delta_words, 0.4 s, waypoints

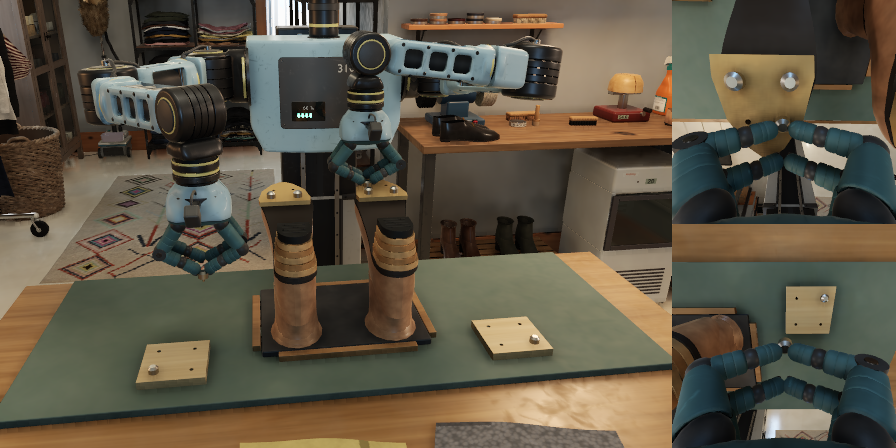R -181 361 720, 0 100 -1, -99 0 -14, 4, tips 19 -9 109, 19 11 109, -19 6 108, -19 -7 108. L 47 313 950, 0 100 -2, -99 0 -14, 8, tips 19 11 107, 19 -13 106, -19 -8 107, -19 8 107. Base. Camera 1383, 0 37 93, 100 0 0

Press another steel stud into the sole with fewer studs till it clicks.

R right 61 up 87 away 123 tipaway 1 close 4t500503498i500496498m500498498r500502498 L right 9 up 24 near 7 tipaway 1 open 11t500506502i500495504m500492502r500509501 B500500500
